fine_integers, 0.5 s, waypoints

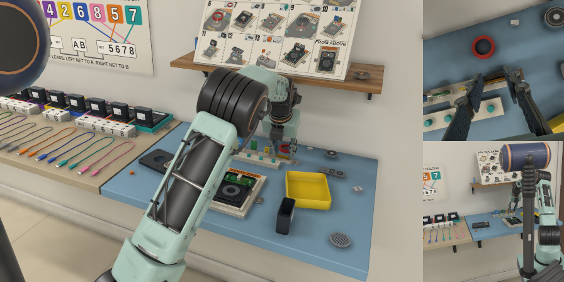R 714 104 34, 46 12 -88, 23 -97 -1, 39. Base. Camera -148 -317 578, 68 56 -48, 63 -77 -1
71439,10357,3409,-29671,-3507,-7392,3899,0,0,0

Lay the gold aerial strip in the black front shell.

69537,10425,5675,-29667,-3512,-7388,2397,-3,-8,0
